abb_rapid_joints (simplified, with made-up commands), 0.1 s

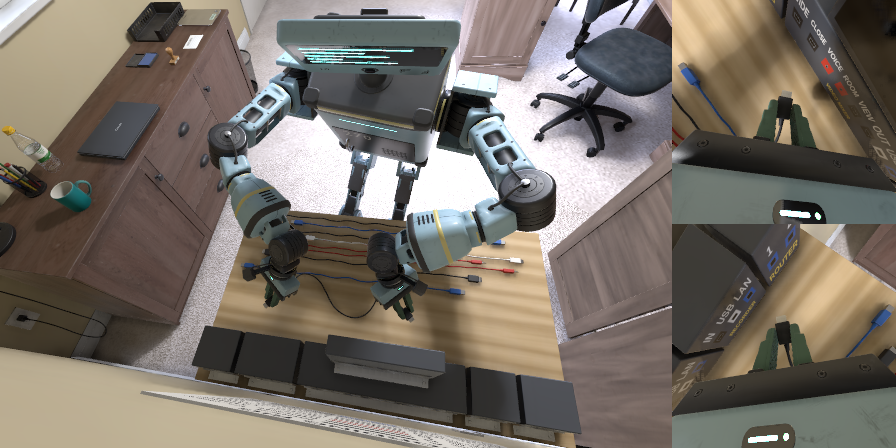R joints 127 13 -110 76 -108 76 -84, 665 -106 97, 44 -24 -86, -48 -88 0, 19. L joints 135 30 -119 100 -105 86 -53, 571 242 95, 27 43 -86, 84 -55 0, 19. Torso joints 382. Base. Camera 812 218 932, -44 -25 -86, -37 93 -8
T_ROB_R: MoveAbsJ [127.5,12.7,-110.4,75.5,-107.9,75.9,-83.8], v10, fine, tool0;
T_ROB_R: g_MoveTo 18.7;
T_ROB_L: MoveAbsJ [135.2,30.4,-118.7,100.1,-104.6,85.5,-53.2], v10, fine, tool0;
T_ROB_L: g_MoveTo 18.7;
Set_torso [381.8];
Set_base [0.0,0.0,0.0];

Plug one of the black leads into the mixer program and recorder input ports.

T_ROB_R: MoveAbsJ [127.5,12.2,-109.8,76.3,-108.5,72.6,-90.1], v150, fine, tool0;
T_ROB_R: g_MoveTo 0.0;
T_ROB_L: MoveAbsJ [134.5,27.7,-117.6,98.1,-106.4,82.2,-60.5], v200, fine, tool0;
T_ROB_L: g_MoveTo 0.0;
Set_base [0.1,0.0,0.0];
